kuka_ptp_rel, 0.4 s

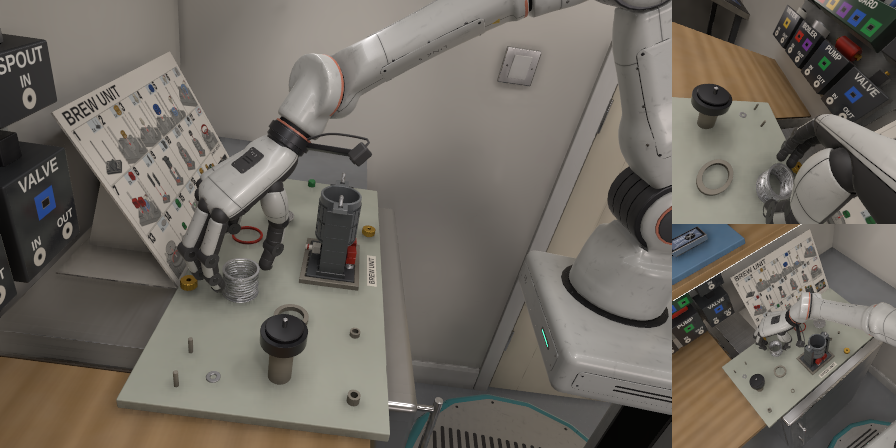R joints -6 24 101 35 39 -84, 675 165 913, 1 0 -100, 69 72 0, 64, tips 21 24 176, 34 109 178, 9 110 178, -14 57 94, -30 55 84. Torso joints 478. Base. Camera 497 716 1342, 7 -86 -51, -98 -15 12

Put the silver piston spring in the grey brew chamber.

GRIP(51.2)
SET_thumb({thumb_x 0.2, thumb_y 2.7, thumb_z 0.0})
SET_index({index_x 0.0, index_y -5.6, index_z 0.0})
SET_middle({middle_x 0.0, middle_y -5.2, middle_z 0.0})
